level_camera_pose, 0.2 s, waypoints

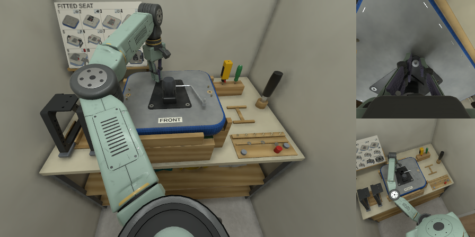R -100 372 627, 0 100 0, 66 0 75, 17. Base. Head -4 47. Camera 1329, 0 73 68, 100 0 0
R475593407500600500566500575017 B500500500 E500500

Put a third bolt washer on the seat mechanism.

R475596407500600500567500575024
